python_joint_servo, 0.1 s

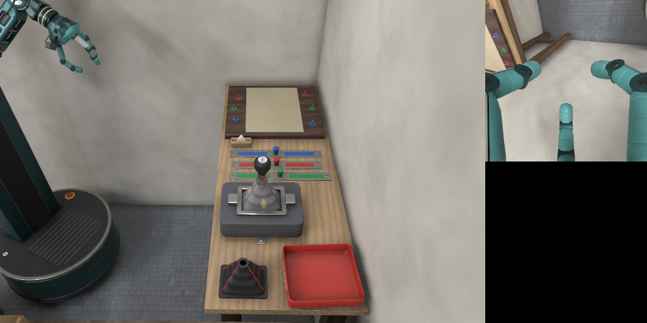R joints -52 -10 141 -40 -83 -126, 343 198 283, 34 25 -91, -94 18 -30, 65, tips 0 -41 153, 35 20 153, -35 20 153. Torso joints 834. Base. Camera 1306 -619 883, -33 66 -67, 90 44 -1
arm.servo_j([-0.911, -0.182, 2.467, -0.694, -1.452, -2.198])
arm.gripper.move(0.065)
arm.move_thumb(0.000, -0.041, 0.153)
arm.move_index(0.035, 0.020, 0.153)
arm.move_middle(-0.035, 0.020, 0.153)
torso.move(0.834)
base.move(0.000, 0.000, 0.000)

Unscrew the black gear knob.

arm.servo_j([-0.905, -0.180, 2.465, -0.689, -1.450, -2.202])
arm.move_index(0.036, 0.020, 0.153)
arm.move_middle(-0.036, 0.020, 0.153)
base.move(0.057, 0.000, -0.017)
